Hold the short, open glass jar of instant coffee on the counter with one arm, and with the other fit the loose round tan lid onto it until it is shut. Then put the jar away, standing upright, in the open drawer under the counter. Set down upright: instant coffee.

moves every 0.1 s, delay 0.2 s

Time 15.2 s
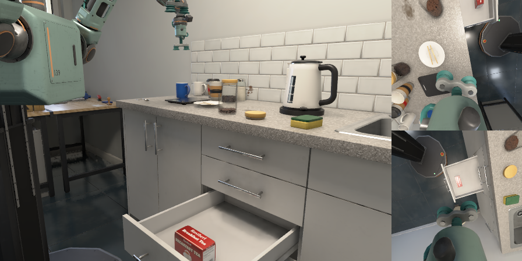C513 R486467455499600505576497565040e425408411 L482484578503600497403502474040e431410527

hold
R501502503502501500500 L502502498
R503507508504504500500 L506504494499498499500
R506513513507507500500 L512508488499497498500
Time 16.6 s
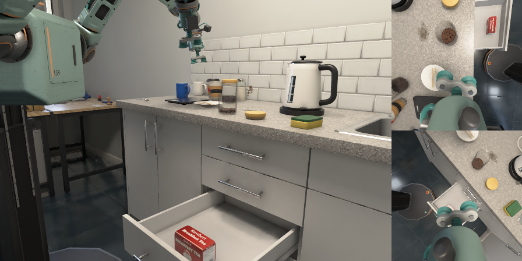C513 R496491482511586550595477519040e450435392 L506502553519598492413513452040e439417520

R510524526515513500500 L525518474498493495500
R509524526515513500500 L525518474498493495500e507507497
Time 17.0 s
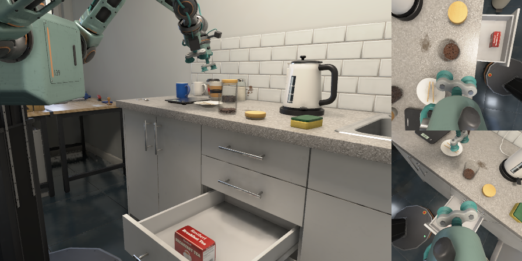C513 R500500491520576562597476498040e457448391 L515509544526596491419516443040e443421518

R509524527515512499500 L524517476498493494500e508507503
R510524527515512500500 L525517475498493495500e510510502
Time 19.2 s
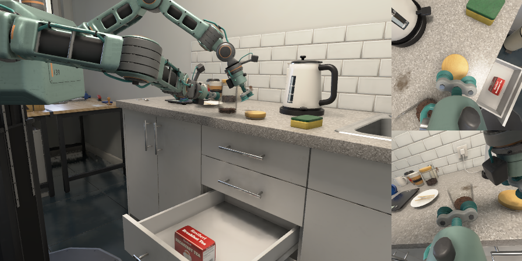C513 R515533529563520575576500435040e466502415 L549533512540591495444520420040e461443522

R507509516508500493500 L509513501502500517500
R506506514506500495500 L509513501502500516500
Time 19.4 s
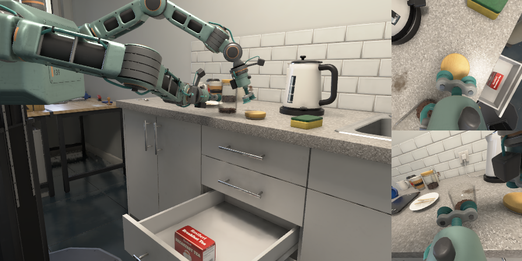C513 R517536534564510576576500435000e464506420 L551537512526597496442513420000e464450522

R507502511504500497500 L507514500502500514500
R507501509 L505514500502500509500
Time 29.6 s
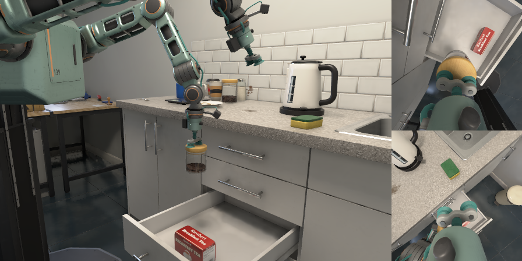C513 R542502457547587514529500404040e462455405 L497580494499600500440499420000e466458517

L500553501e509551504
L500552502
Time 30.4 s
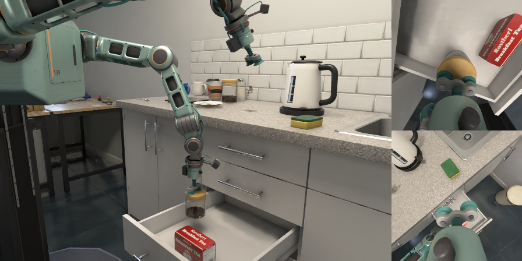C513 R542502457547587514529500404040e462455405 L496627494499600500440499420000e467503515

L501510501
hold
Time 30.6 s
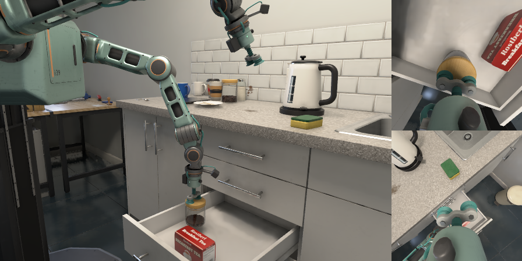C513 R542502457547587514529500404040e462455405 L496631494499600500440499420000e466509514

hold
hold
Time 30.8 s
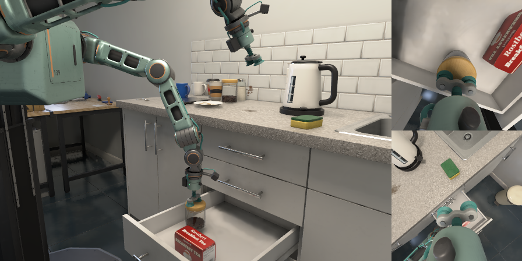C513 R542502457547587514529500404040e462455405 L497632494499600500440500420000e465510514

hold
hold
R499499500 L500499500
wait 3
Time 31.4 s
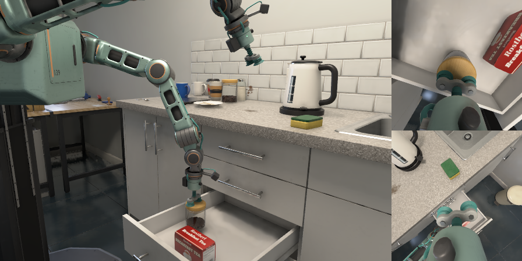C513 R542502457547587514529500404040e462455405 L497632494499600500440500420000e465510514

L500500500
L500502500
L500504500
L499505500
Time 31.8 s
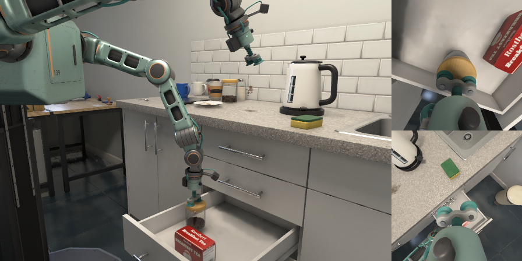C513 R542502457547587514529500404040e462455405 L497632494499600500440500420000e465510514

L500505500
L500505500
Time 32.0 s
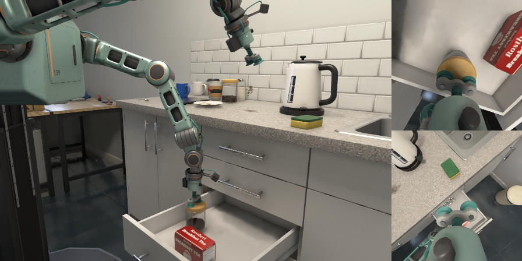C513 R542502457547587514529500404040e462455405 L497633494499600500440500420000e465512514

L500505500
L500504499
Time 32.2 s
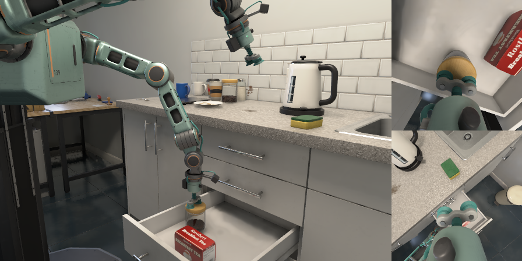C513 R542502457547587514529500404040e462455405 L497634494499600500440500420000e464514514

L500504499
L500504500
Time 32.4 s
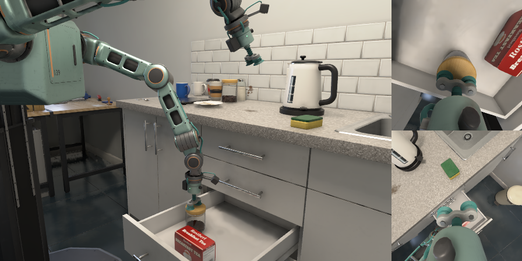C513 R542502457547587514529500404040e462455405 L497636494499600500440500420000e464515514

L500499500
hold
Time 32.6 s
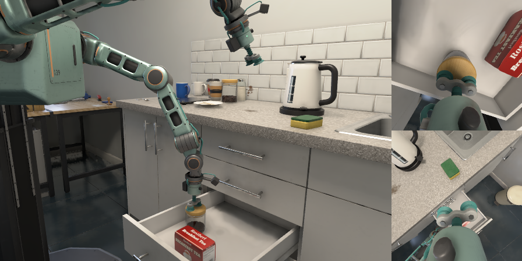C513 R542502457548587514529500404040e462455405 L497636494499600500440500420000e463516514

hold
hold
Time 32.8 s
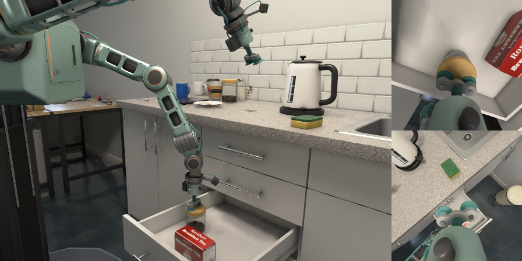C513 R542502457548587514529500404040e462455405 L497636494499600500440500420000e463515514

hold
hold
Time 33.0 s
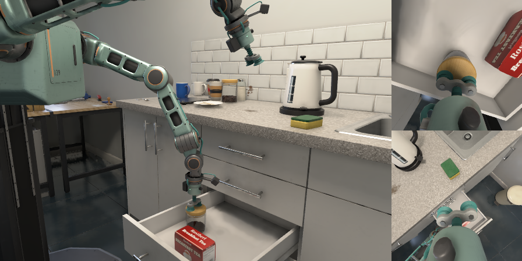C513 R542502457547587514529500404040e462455405 L497636494499600500440500420000e463515514

L500499501
L500500501
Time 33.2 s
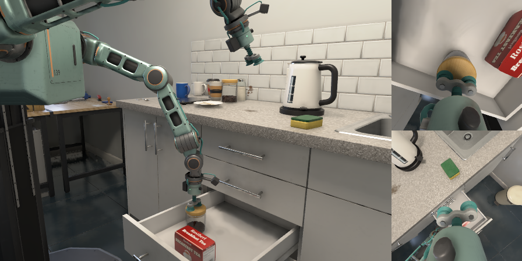C513 R542502457547587514529500404040e462455405 L497636494499600500440500420000e463515514

hold
hold
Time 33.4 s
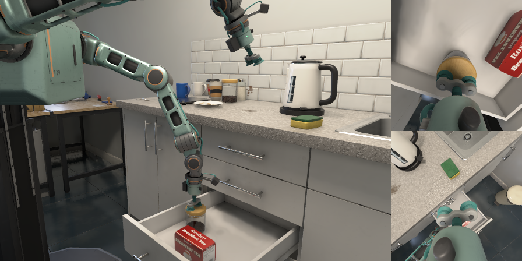C513 R542502457547587514529500404040e462455405 L497636494499600500440500420000e463515514

L500501500500500500530
hold
hold
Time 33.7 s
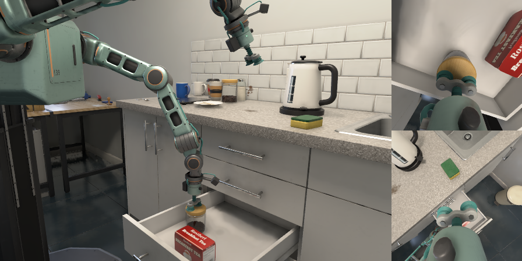C513 R542502457548587514529500404040e462455405 L497636494499600500440500420000e463515514

hold
hold
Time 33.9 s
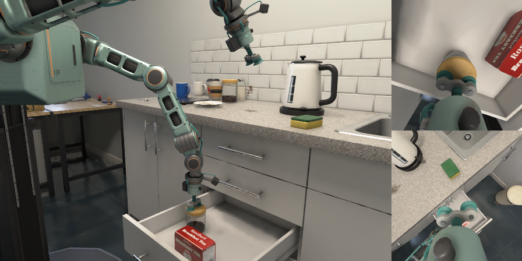C513 R542502457548587514529500404040e462455405 L497636494500600500440500420040e463516514

hold
hold
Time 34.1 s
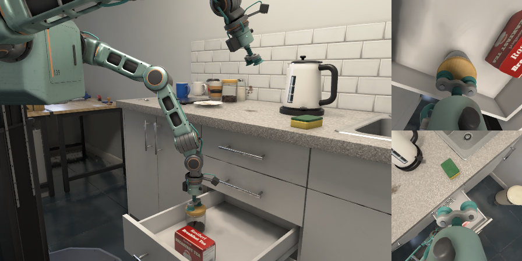C513 R542502457547587514529500404040e462455405 L497637494499600500440500420040e463516514

hold
L500495500
L499487500
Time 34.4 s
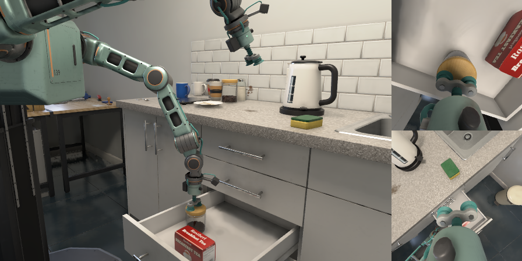C513 R542502457547587514529500404040e462455405 L497637494499600500440500420040e463516514

L499474500499500497500
L498462499497500494500
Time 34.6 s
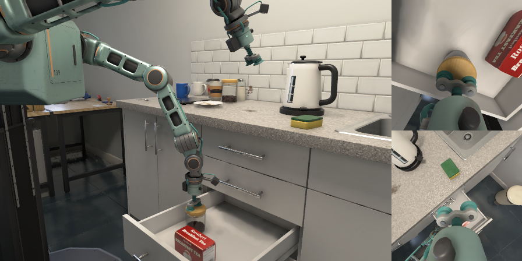C513 R542502457547587514529500404040e462455405 L497634494499600500440500420040e464513514

L497455497496500490500
L495453495495500486500
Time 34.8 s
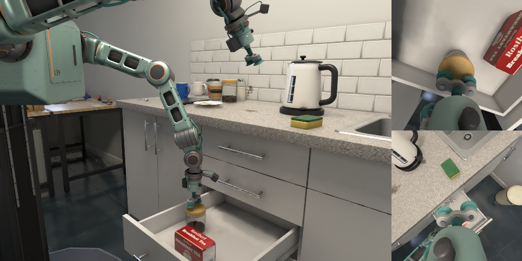C513 R542502457547587514529500404040e462455405 L496629494503600499440501420040e468503517

L494454495494500485500e506450508
L494457495494500485500
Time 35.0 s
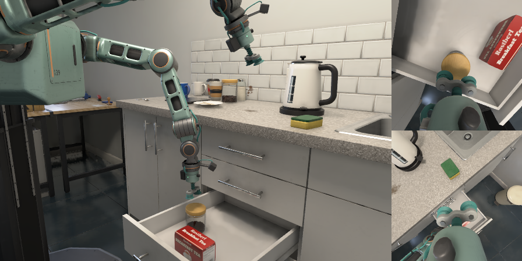C513 R542502457547587514529500404040e462455405 L496619493511599495440503420040e470492519

L495464496495500487500
L497474497496500491500
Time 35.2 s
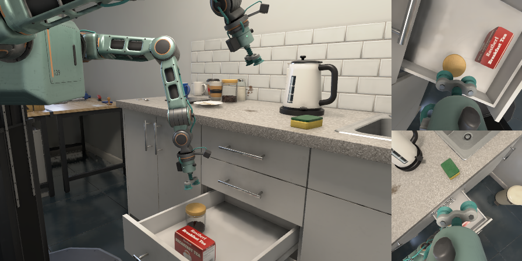C513 R542502457547587514529500404040e462456406 L494609492523597491440507420040e470482520

L499485499497500495500
hold
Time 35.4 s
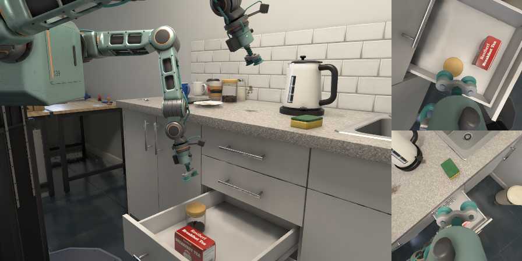C513 R542502457547587514529500404040e462455406 L493600491533594487441509420040e470477521

L500499500
hold
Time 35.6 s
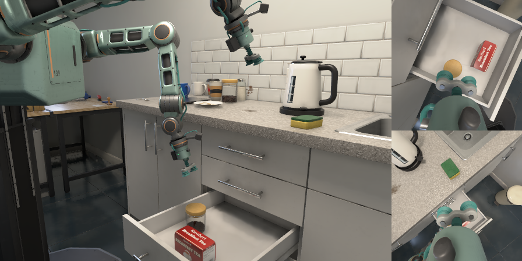C513 R542502457547587514529500404040e462455406 L493599491534593486441509420040e470476522

hold
hold
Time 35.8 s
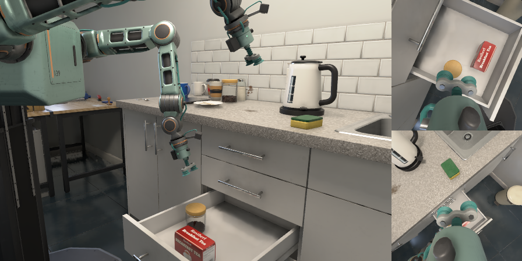C513 R542502457547587514529500404040e462455406 L493599491534593486441509420040e470476522

hold
hold
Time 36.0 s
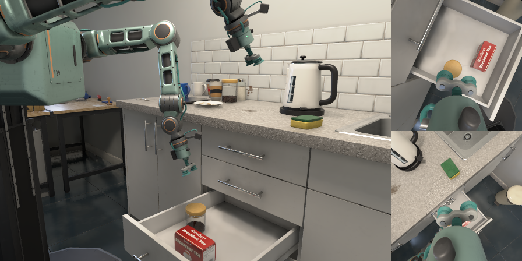C513 R542502457547587514529500404040e462455406 L493599491534593486441509420040e470476522

hold
hold
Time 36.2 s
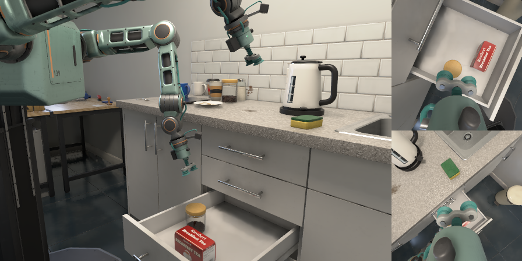C513 R542502457547587514529500404040e462455406 L493599491534593486441509420040e470476522

hold
hold
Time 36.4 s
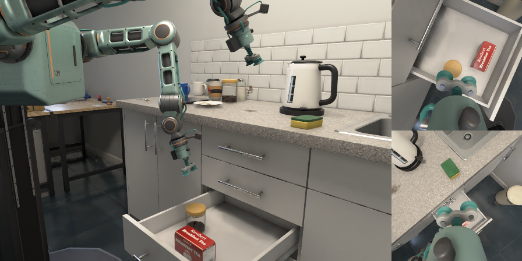C513 R542502457547587514529500404040e462455406 L493599491534593486441509420040e470476522

hold
hold
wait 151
done
